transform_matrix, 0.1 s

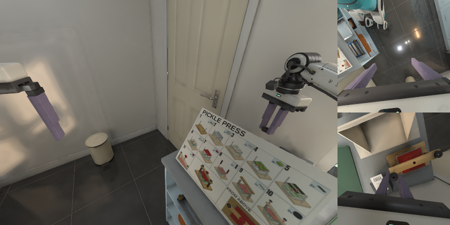R 571 -402 216, 0 0 -100, 99 12 0, 30. L 361 356 331, 0 0 -100, -29 96 0, 128. Base. Camera 160 3 528, 86 3 -51, 3 -100 0
right matrix: -0.124 0.992 0.003 0.571 0.992 0.124 0.001 -0.402 0.001 0.004 -1.000 0.216; gripper: 0.030
left matrix: -0.957 -0.291 0.002 0.361 -0.291 0.957 0.000 0.356 -0.002 0.000 -1.000 0.331; gripper: 0.128
base: 0.000 0.000 0.000

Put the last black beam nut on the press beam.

right matrix: -0.124 0.992 0.003 0.571 0.992 0.124 0.001 -0.402 0.001 0.004 -1.000 0.201; gripper: 0.024
